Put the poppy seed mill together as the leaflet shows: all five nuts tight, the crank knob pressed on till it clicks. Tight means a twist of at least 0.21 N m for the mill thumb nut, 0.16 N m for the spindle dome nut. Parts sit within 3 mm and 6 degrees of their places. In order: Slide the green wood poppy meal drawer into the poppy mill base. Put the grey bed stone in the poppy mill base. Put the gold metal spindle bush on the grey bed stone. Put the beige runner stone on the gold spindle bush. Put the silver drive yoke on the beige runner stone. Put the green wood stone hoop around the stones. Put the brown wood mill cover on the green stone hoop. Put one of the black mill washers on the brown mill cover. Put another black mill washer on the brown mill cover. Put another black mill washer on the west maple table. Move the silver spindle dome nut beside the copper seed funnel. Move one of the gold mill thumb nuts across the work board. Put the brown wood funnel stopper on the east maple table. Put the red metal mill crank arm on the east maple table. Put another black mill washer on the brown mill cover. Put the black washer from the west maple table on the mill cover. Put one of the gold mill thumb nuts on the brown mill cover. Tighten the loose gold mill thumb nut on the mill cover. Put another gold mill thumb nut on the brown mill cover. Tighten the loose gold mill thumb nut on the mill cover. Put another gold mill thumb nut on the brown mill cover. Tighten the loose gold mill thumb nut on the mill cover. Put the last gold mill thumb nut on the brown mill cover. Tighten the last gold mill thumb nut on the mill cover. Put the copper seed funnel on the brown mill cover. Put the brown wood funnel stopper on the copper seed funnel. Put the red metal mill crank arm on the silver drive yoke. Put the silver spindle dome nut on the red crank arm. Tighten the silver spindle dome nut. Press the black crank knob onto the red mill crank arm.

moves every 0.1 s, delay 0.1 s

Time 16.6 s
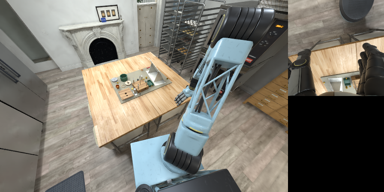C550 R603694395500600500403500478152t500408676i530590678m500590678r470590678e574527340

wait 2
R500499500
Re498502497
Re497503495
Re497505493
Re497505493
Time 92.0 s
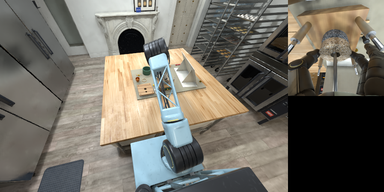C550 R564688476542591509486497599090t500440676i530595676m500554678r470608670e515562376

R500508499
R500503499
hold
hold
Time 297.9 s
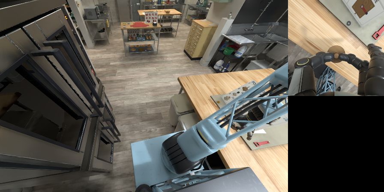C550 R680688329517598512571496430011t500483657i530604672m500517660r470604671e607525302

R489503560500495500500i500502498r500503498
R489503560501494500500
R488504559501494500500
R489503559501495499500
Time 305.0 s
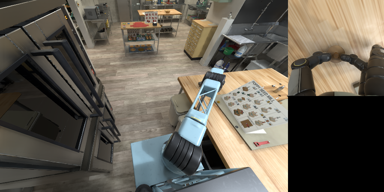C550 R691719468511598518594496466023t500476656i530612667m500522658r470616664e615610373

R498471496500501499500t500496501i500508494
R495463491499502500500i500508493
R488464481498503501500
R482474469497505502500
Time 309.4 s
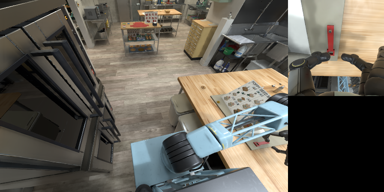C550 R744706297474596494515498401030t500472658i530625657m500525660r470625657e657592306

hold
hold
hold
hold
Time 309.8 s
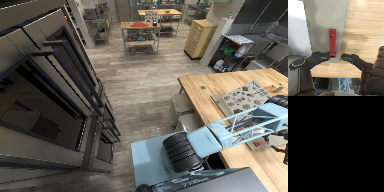C550 R746707298475597495514499401030t500472658i530625657m500525660r470625657e658593306

hold
hold
R499508504
R499517507
R499522507
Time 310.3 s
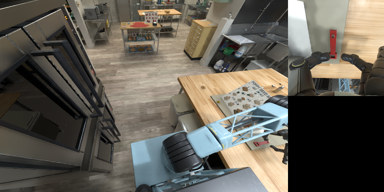C550 R746709299475597495514499401030t500472658i530625657m500525660r470625657e658594306

R499521505
R498517502
R499511501
R500506500
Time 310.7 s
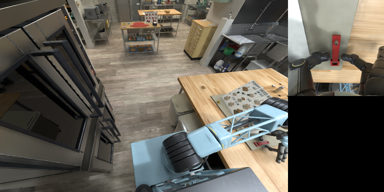C550 R745717301475597495514499401030t500472658i530625657m500525660r470625657e659599307

hold
hold
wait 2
Rt500503500m500499500
Rt500506500m500495500
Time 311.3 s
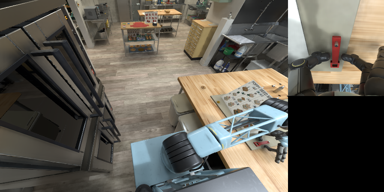C550 R746718301475597495514499401030t500472658i530625657m500525660r470625657e659600307

hold
Rm500495500
Rt500503500m500495500
Rm500495500
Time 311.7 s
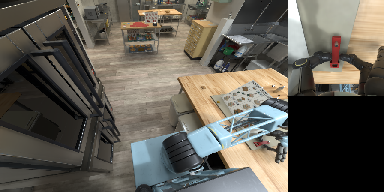C550 R746718301475597495514499401019t500477658i530625657m500520660r470625657e659600307

Rt500498500m500495500
Rt500500499m500498499r500500501
Rt500503498i500495504m500494496r500495504
Rt500507497i500493506m500490494r500493506
Rt500508496i500493506m500489494r500490508
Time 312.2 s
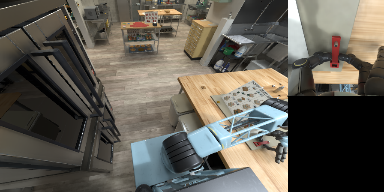C550 R746718301475597495514499401016t500477657i530624658m500516659r470624657e659600307

Rt500508497i500492506m500489495r500493505
Rt500508497i500492506r500496503
Ri500492506m500488495r500499501
Rt500508497i500492505r500501500
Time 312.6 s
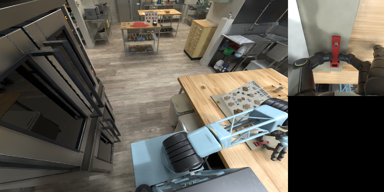C550 R746718301475597495514499401013t500479657i530614665m500515659r470608670e659600307

R499500500i500492505
R499497500t500508496i500492505
R499493500i500492505
R500490499
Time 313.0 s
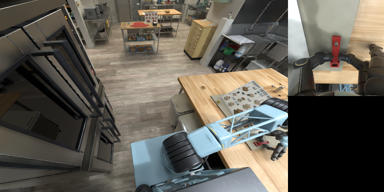C550 R745717301475597495514499401013t500479658i530604672m500515660r470608670e659600307

R499488497
R496481491
R490473485
R477470480499500500500
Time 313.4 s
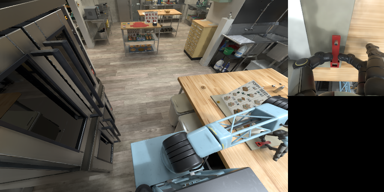C550 R744712300475597495515499401013t500479658i530599675m500515660r470608671e658595307

R464473479499499500500
R454479480499498500500
R447483482499497501500
R444486484499497501500e472452502
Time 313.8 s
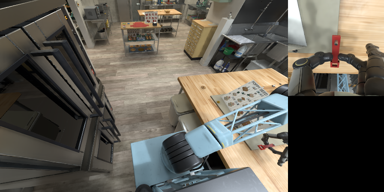C550 R731701291476597494516498401013t500479658i530599675m500515660r470608671e650575308

R444487489499497501500e471455502
R444488499498495501500
R446489512498493501500
R453492530498492501500
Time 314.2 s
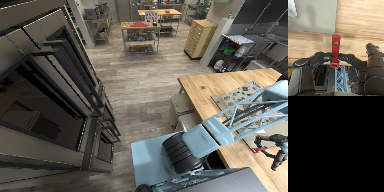C550 R707696287476597492521497402013t500479658i530599675m500515660r470608671e638555310

R460494541499491501500
R470497551499490501500
R477500556499490500500
R482501558499491500500
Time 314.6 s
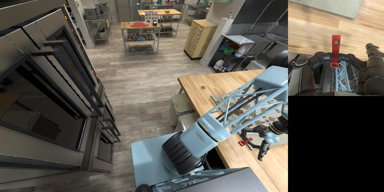C550 R690694302477597488533496406013t500479658i530599675m500515660r470608671e625546319

R484501558499491501500e484501525
R486501558499491501500e485502523
R486502558500491500500
R485502558500491500500
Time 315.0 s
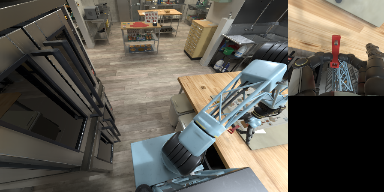C550 R683694326479596483546494411013t500479658i530599675m500515660r470608671e617546330

R485501558500491500500
R485501558500491500500
R486502558500491499500
R485502557500491499500
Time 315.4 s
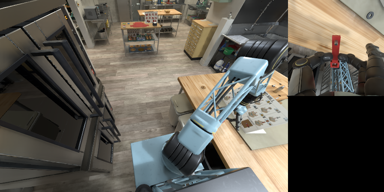C550 R677695351482596480557494418012t500479658i530599675m500515660r470608671e610548341

R485501557500491500500
R485501558500490500500
R486502558500490500500e489514521
R485502558500491500500e490516521
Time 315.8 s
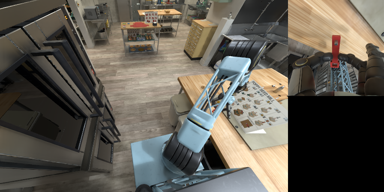C550 R672695375485596477568493427012t500479658i530599675m500515660r470608671e604553352

R486502556500491499500e489517521
R486503557500491499500
R486504557500491499500
R488505556500491499500
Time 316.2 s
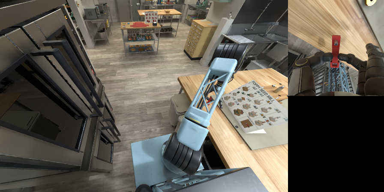C550 R666696400489596474577492437012t500479658i530599675m500515660r470608671e600561362

R489507555501491500500
R489510554501491500500
R491513552500491499500
R494517551500491499500
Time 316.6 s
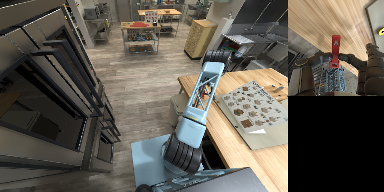C550 R661699423493596473585491448012t500479658i530599675m500515660r470608671e597574371

R496521550500491499500
R498525544500491499500
R497527538501492499500
R498526524501495499500
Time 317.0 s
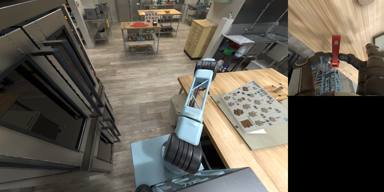C550 R659707444498596471591490460012t500479658i530599675m500515660r470608671e596595380

R500522510
R501513502
R500504500
hold
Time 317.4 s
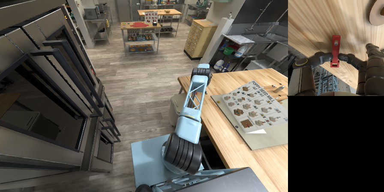C550 R659717451500596471593489464012t500479658i530599675m500515660r470608671e597608383

hold
hold
hold
hold
R500504500502499497500
